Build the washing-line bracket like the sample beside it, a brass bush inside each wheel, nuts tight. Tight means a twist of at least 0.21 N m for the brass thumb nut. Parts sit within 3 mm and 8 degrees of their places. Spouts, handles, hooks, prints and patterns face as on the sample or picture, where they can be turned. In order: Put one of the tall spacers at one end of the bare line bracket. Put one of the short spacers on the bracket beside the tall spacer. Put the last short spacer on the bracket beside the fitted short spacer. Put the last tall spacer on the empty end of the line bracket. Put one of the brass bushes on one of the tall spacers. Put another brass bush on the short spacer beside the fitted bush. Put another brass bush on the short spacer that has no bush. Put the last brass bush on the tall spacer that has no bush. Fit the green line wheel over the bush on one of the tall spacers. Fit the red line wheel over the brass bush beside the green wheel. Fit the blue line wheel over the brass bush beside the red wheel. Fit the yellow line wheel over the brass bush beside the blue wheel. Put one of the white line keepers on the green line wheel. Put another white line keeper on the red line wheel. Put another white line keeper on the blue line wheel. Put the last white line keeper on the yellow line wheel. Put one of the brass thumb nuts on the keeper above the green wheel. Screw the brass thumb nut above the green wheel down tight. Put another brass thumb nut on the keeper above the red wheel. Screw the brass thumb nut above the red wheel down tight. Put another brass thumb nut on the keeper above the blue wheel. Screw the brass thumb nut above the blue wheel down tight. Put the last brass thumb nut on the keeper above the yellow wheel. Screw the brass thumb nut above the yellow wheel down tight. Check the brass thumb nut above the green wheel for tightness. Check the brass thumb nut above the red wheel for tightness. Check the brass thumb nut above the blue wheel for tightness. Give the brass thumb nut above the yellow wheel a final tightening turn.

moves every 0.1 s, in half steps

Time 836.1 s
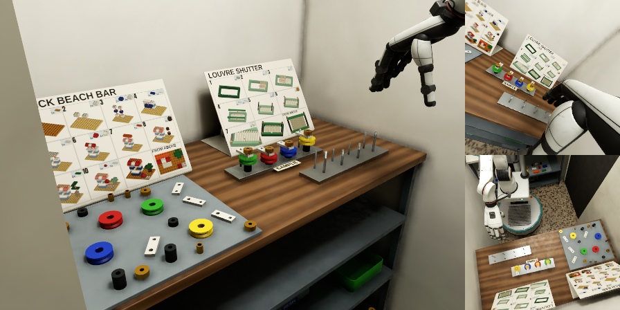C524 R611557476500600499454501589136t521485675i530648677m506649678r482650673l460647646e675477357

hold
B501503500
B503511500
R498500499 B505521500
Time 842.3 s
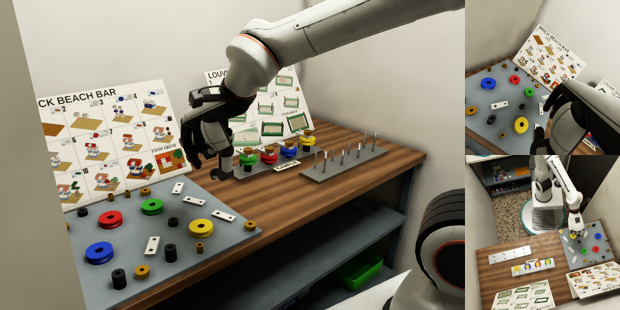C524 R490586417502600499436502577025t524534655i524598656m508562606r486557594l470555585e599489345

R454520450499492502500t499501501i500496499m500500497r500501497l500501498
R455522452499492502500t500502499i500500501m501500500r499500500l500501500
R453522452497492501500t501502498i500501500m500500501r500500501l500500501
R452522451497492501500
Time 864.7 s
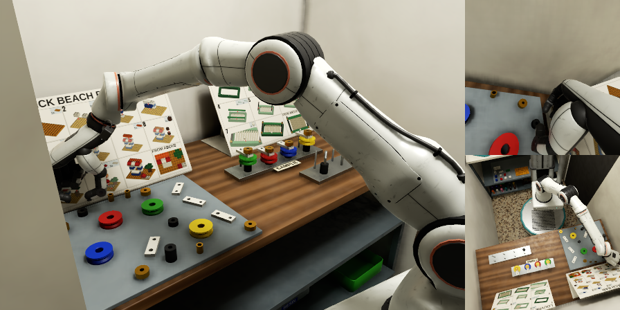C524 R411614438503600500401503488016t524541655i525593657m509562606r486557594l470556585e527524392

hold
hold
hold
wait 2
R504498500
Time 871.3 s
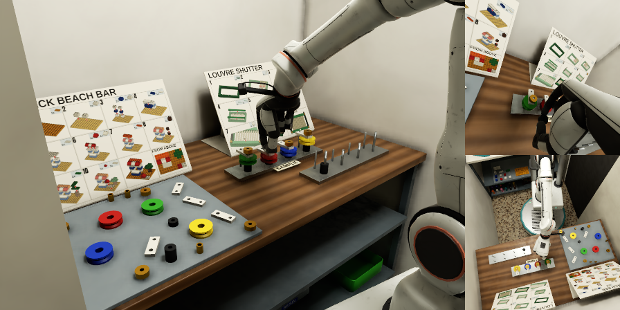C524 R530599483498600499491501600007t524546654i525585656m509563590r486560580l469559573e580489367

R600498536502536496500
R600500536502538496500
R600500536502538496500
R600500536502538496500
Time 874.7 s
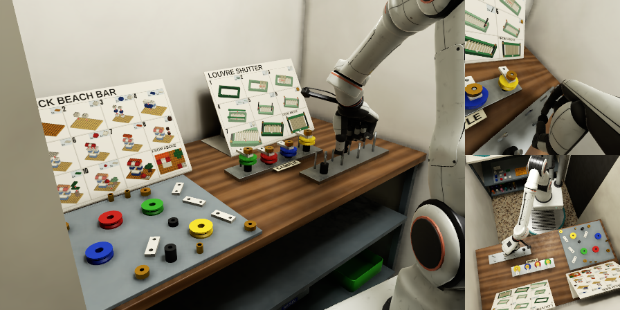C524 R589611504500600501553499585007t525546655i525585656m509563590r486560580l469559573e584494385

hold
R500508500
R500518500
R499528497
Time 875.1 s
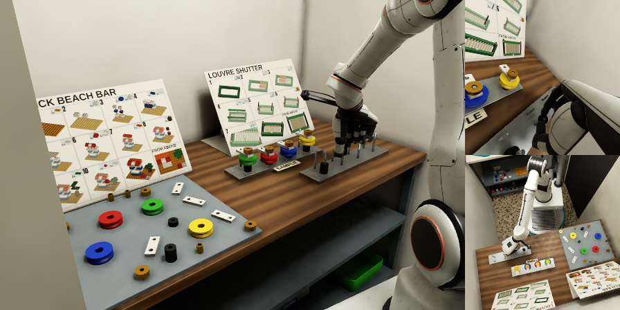C524 R589614505500600501553499585007t525546655i525585656m509563590r486560580l469559573e584494386

R499534497
R501536498
R501532498
R501524498500500500500
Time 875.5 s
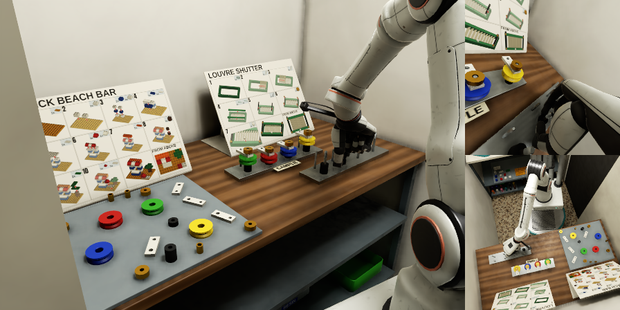C524 R589622504500600500553499585007t525546655i525585656m509563590r486560580l469559573e583496390

R500514500
hold
Rm500500501
hold
Rt500502499i500497499m500500502r499500501l501500501
Rt500502500i500498500r500500501
Rt500501500i500499500m500499500l500500501
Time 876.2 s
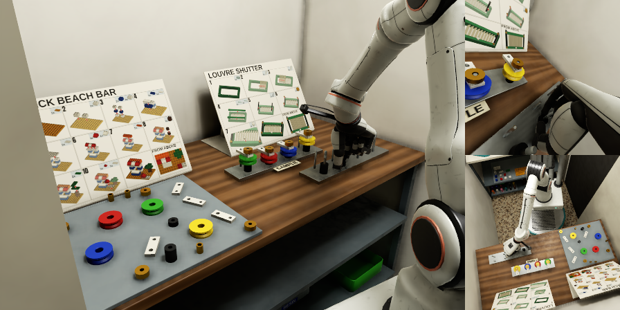C524 R589623505500600501553499585007t525545655i525585656m509563591r486560581l469559574e583497391

Rt500499500i500501500m500500499r500500499l500500499
Rr500500499l500500499
Rt500498500i500502500
R501500498t500498500i500503500
Rt500496500i500504500
Rt500496500i499504500
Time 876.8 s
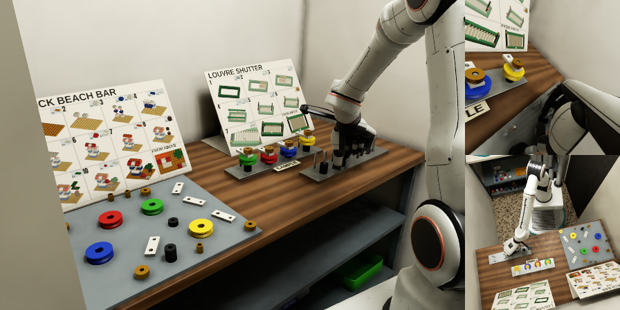C524 R589623504500600501553499585013t525542654i525589656m509563590r486560581l469559573e583497391

Rt500496500i499504500
hold
hold
hold
R501482498i500500501
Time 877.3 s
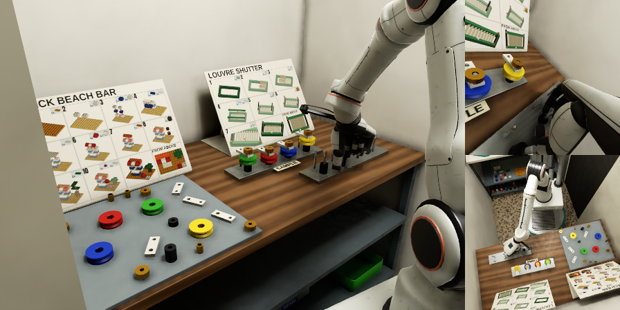C524 R589623504500600501553499585017t524539654i525592655m509563590r486560581l469559573e583497391

R501460498
R501432498t500502500m500499504r500499503l500499502
R497414497t500502500i500501500m500499508
R481410488500496500500m500498510r500498508l501498507
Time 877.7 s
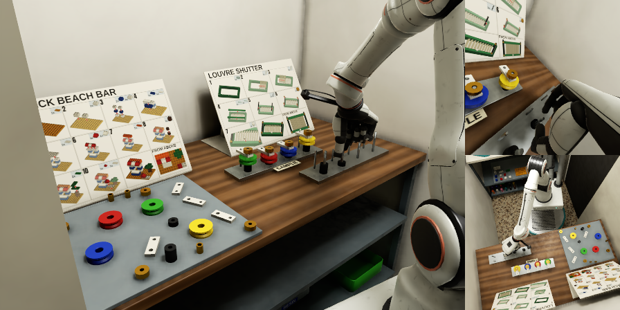C524 R589610504500600501553499585016t525540654i524592656m509562595r486559583l469558575e584494384

R464420473498492499500m500500509r500499506l501499505
R439450459498490499500m500500506
R421480446497490501500m500500504r500500503l500500502
R411498440497490501500r500499504l500500502
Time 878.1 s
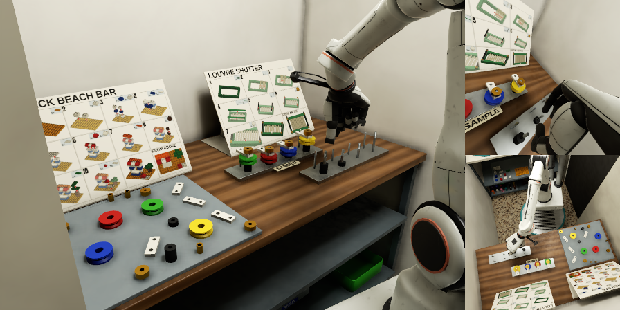C524 R577599496501600501548499588015t525541654i524593656m509562604r486558589l469557580e583490372

R409500439499490502500r500500503l500500502
R411500440499488502500r499500503l501500502
R412502440497488501500l501500502
R410502441497488503500
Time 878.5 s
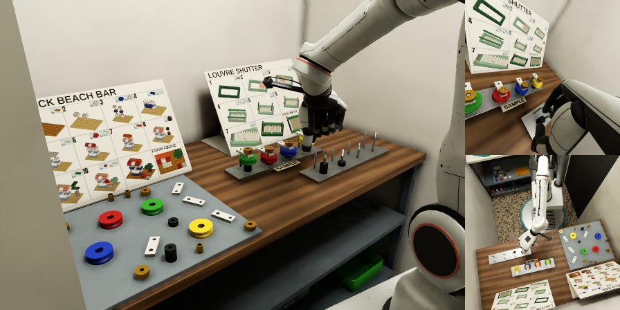C524 R557599483501600501540498591015t525541654i524593656m509561605r486557593l470556583e582489364

R410502441497488503500l500499501
R412502440497488503500l500499501
R411502440497490503500
R412500440497490501500
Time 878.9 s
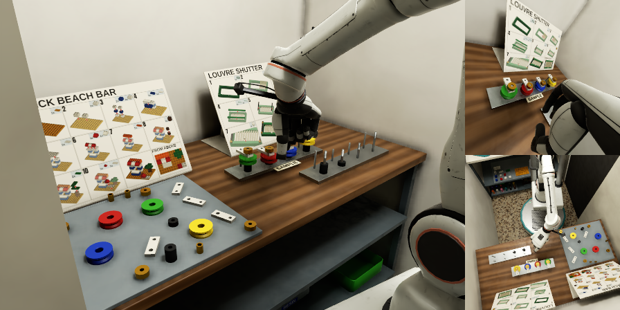C524 R538599471500600501533499594015t525541654i524593656m509561605r485557594l469556584e582488360

R409502439497488501500
R411502440497488503500
R412502440497488503500
R411500440497488503500
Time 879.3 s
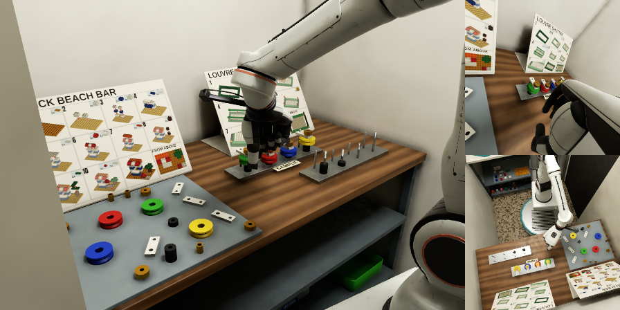C524 R518599458500600500525500597015t525541654i524593656m509561605r485557594l469556584e580488359

R412502442497488501500
R410502441497488501500
R411502440497488503500
R412506440497488503500
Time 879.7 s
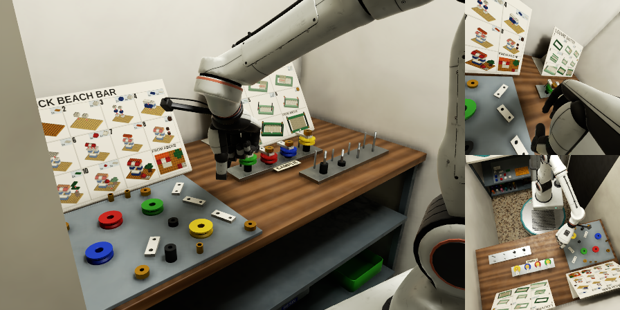C524 R498599445501600500517500599015t525541654i524593656m509561605r485557594l469556584e575489360

R412512440497488501500
R412520442497488501500
R417528445497490503500
R427542451497492503500
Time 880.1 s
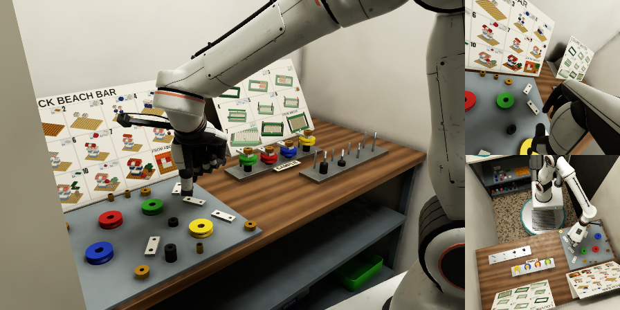C524 R479603432501600499509501600015t525541654i524593656m509561605r485557594l469556584e565491362

R442552462497494501500
R465552476
R487542490498498504500
R501522498
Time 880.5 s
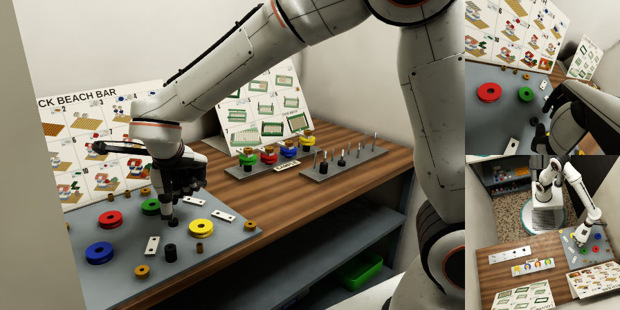C524 R470614427501600498506502600015t525541654i524593656m509561605r485557594l469556584e556494364

hold
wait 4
R502498501
hold
R504498502
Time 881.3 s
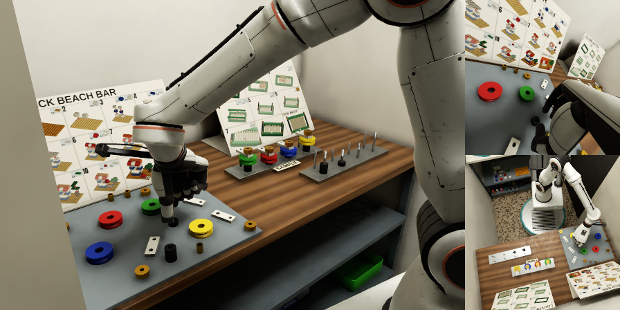C524 R471614427500600498506502600015t525541654i524593656m509561605r485557594l469556584e556494364

hold
hold
hold
R500506500
R499512502
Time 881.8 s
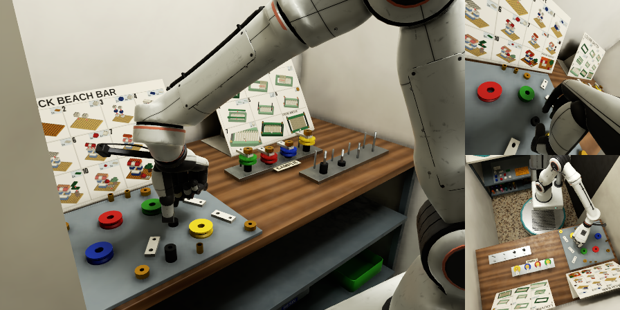C524 R471615427500600498506502600015t525541654i524593656m509561605r485557594l469556584e556494364

R498516504
R498518504
R497522503
R499524502
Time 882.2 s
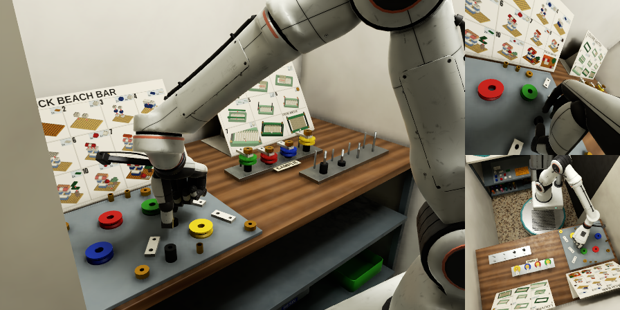C524 R470620428500600498506502600015t525541654i524593656m509561605r485557594l469556584e553496366

R500520500
R502514501
R502510501
R503506499
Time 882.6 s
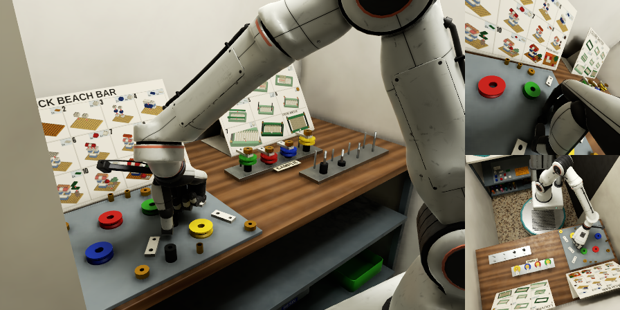C524 R470624428500600498506502600015t525541654i524593656m509561605r485557594l469556584e551497366

hold
hold
Rt500505500i500495500
hold
